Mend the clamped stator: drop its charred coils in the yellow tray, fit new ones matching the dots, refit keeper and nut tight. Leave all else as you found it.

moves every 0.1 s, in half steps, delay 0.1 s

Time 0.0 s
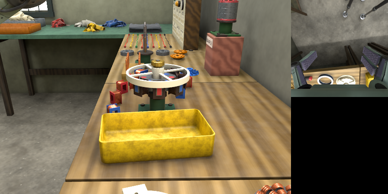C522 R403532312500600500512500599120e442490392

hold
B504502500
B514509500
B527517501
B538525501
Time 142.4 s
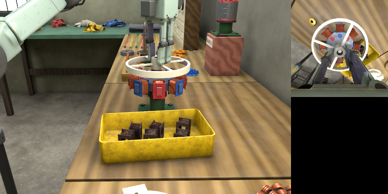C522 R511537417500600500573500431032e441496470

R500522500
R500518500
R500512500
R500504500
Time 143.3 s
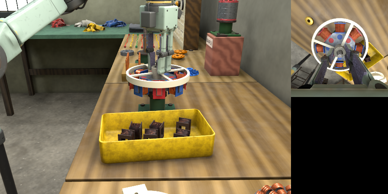C522 R511543417500600500572500431034e441498471

hold
hold
hold
R500490500
R500476500
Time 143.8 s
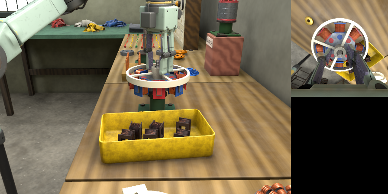C522 R511543417500600500572500431046e441498471

R499460502
R498450506500498500500
R496452522500490500504
R490466545500480500500
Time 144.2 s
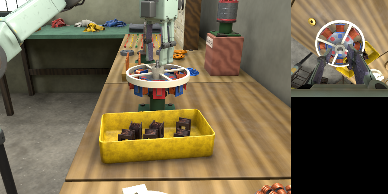C522 R511535418500600500573500431046e440495470

R485480564500472500500e462498519
R484486576500466500500e460512525
R482496582500462500500e458516526
R482510582500462500500e454514525
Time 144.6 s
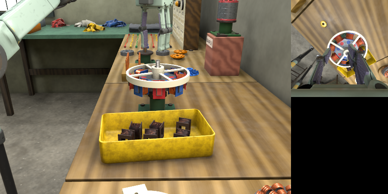C522 R508530430500600500585500447050e433494473

R482530574500464500500e456514524
R486554558502464501500e461520523
R489572549502462501500
R492580539500462500500
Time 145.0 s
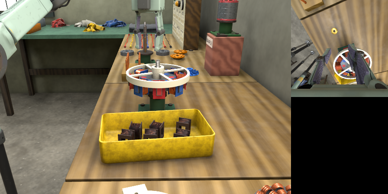C522 R505535445500600500596500472050e424498478

R493582533500462500500e478536521
R494584529500462500500e484546521
R493580525500464500500e485540517
R494576523500466500500e484534514
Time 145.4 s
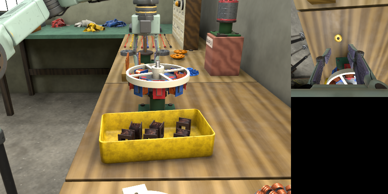C522 R503553453500600500600500500050e419506483

R495562519500472500500
R496542514500482500500
R498522508500490500500
hold
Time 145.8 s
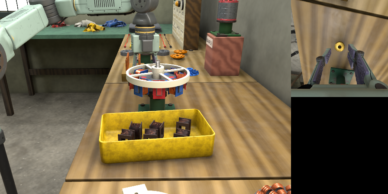C522 R502566457500600500598500520050e417511485

hold
hold
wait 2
R500510500
R502520501
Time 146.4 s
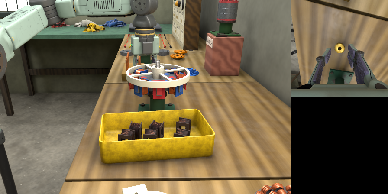C522 R502567457500600500598500522050e416512485

R502528501
R500530500
R500524500
R500518500
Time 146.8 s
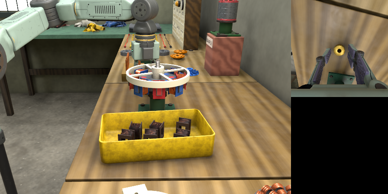C522 R502572457500600500598500522050e417514486

hold
hold
R500500500500500500474
hold
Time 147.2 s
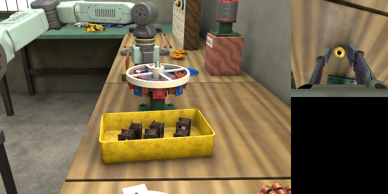C522 R502575457500600500598500522050e417515486

R500500500
hold
hold
hold
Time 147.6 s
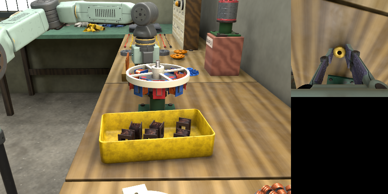C522 R502575457500600500598500522034e417515486

hold
hold
R500482500
R501460498
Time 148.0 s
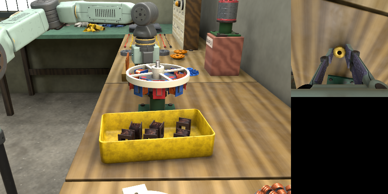C522 R502575457500600500598500522034e417515486

R501432488501502498500
R504412478
R506396471502504501500
R509394467
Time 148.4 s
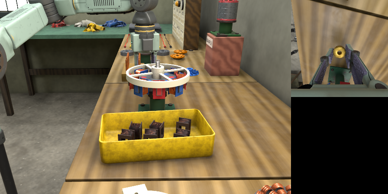C522 R503562455501600500598499521034e417508484

R510392461499504502500e527454476
R509398457e533470478
R513408445500504500500e544476476
R516426432500504500500e550480474
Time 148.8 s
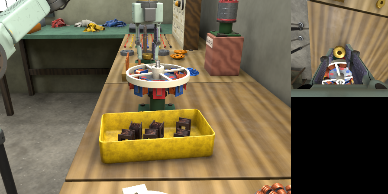C522 R505539447500600500598500518034e423499479

R518462416500504500500e553484473
R521494406500504500500
R520512408
R517516422498502499500
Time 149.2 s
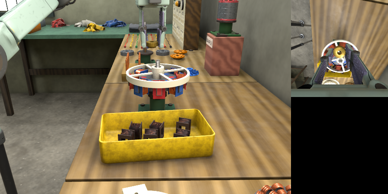C522 R508530430500600501599500515034e433495473

R513514445498502499500
R509510465
R504504485
hold
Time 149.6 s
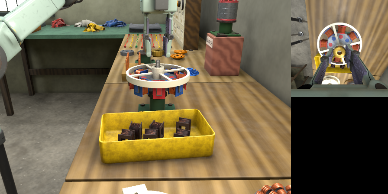C522 R511533417500600500599500514034e440494469

R500500500
hold
hold
hold
R500506500
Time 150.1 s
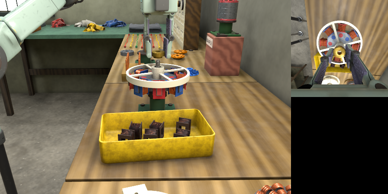C522 R511533417500600500599500514034e441494469

R500512500
R500516500
R500516500
R500516500
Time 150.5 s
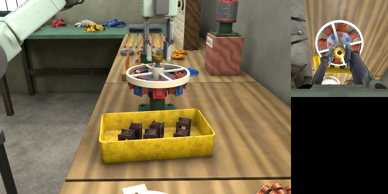C522 R511535417500600500599500514034e441495469

R500512500
R500506500
hold
hold
R500502500500544500500
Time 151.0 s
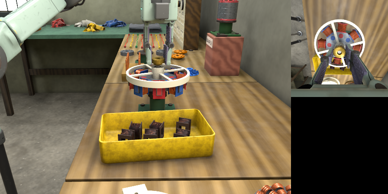C522 R511537417500600500599500514034e441496470

R500502500500586500500
R500502500500606500500e522544510
R500502500500606500500
R500502500500608500500e507518504
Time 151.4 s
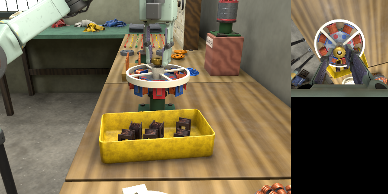C522 R511538417500600500590500457034e444501471

R500502500500608500500e502506501
R502502501500606500500e496494499
R502502501500608500500
R502502501500606500500e500500500
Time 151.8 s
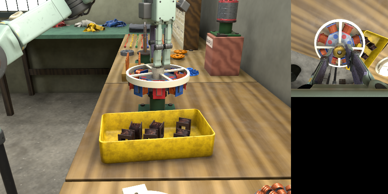C522 R511538417500600500534500406034e445503471

R502502499500608500500e500500500
R502502499500604500500e498494499
R502502499500606500500e500500500
R501502498500606500500e502506501
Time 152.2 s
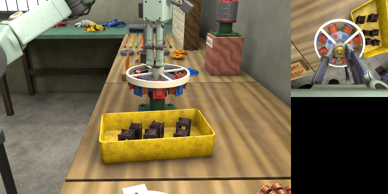C522 R511538417500600500458500409034e445503471

R501502498500608500500e500500500
R501502498500608500500e500500500
R501502498500606500500e498496499
R501502498500606500500
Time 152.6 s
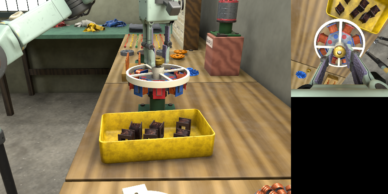C522 R511538417500600500406500466034e445504472

R501502496500606500500e500498500
R501502496500608500500e500500500
R499502498500606500500e496492499
R499502498500608500500e502504501
